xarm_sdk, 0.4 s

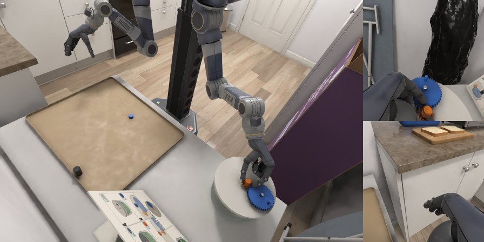R 448 -198 159, 33 38 -86, 67 -74 -7, 96, tips 15 -12 123, 21 106 124, 4 106 125, -13 107 122, -28 104 102. L 378 708 149, 69 11 -71, 19 -98 3, 14, tips 15 -26 124, 15 -68 125, 7 -43 70, -10 -40 63, -21 -39 55. Base. Camera 786 674 726, -55 -37 -75, -68 72 14
right.set_servo_cartesian([448.4, -197.9, 159.1, -175.5, -30.3, 40.2])
right.set_gripper_position(850)
right.move_thumb(15.0, -12.0, 123.1)
right.move_index(21.1, 105.7, 124.2)
right.move_middle(4.0, 106.3, 125.3)
right.move_ring(-12.5, 106.7, 121.6)
right.move_little(-28.1, 104.4, 102.2)
left.set_servo_cartesian([377.5, 708.2, 148.6, 177.6, -44.5, 12.7])
left.set_gripper_position(128)
left.move_thumb(14.7, -26.1, 124.1)
left.move_index(15.0, -68.0, 125.3)
left.move_middle(6.9, -43.3, 69.5)
left.move_ring(-9.7, -40.3, 62.6)
left.move_little(-21.2, -39.2, 55.2)
base.move(0.0, 0.0, 0.0)

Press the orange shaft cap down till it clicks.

right.set_servo_cartesian([448.3, -197.9, 159.1, -175.5, -30.3, 40.2])
left.set_servo_cartesian([377.4, 708.6, 153.8, 177.7, -44.5, 12.6])
left.set_gripper_position(123)
left.move_thumb(14.5, -26.4, 124.1)
left.move_index(14.8, -68.1, 125.3)
left.move_middle(6.5, -43.2, 72.4)
left.move_ring(-9.7, -40.4, 65.5)
left.move_little(-21.4, -38.8, 58.3)
